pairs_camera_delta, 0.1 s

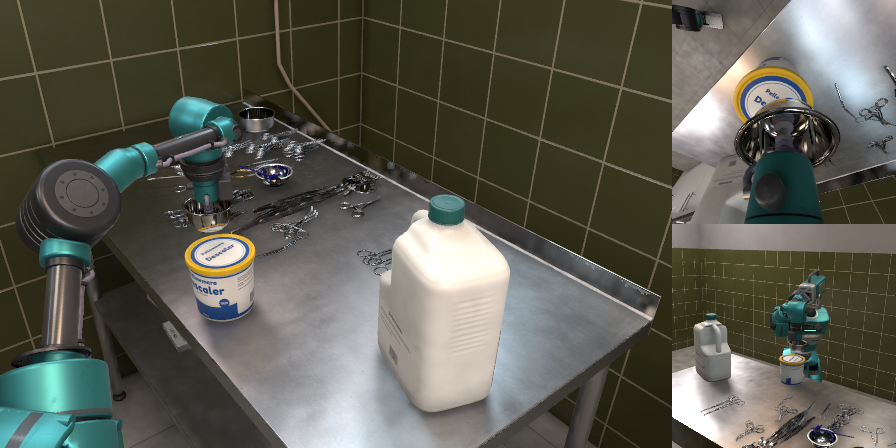R -208 5 1028, 0 86 51, -20 -50 84, 0. Camera 672, 0 -86 -50

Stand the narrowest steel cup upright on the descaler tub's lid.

position x=+12 y=+7 z=-10 rotation rx=-0.2 ry=+0.2 rz=-0.2
